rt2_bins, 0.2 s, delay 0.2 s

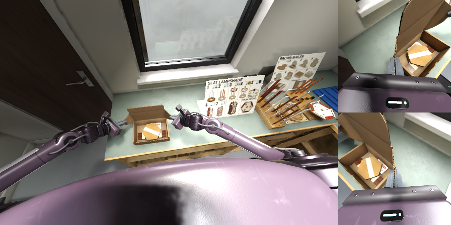R 461 -76 175, 59 44 -68, 68 -72 13, 2. L 467 218 176, 57 -46 -68, -72 -68 -14, 2. Base. Head -8 58. Camera 120 -9 787, 52 -7 -85, -14 -99 0

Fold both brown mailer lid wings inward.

0 125 136 127 136 130 84 255 124 120 128 120 130 171 255 128 128 128 128 128
